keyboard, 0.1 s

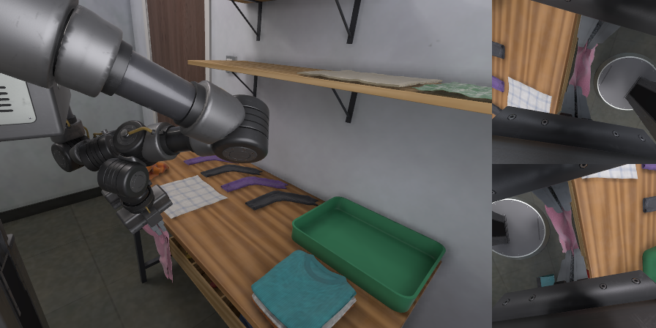R -204 447 551, 15 91 38, 69 -37 62, 3. L -263 446 617, 37 92 14, -69 37 -61, 2. Base. Camera 585, 2 41 91, 100 -5 0

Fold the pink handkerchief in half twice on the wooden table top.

R> d3 f1 w2 x2 L> d3 f1 w2
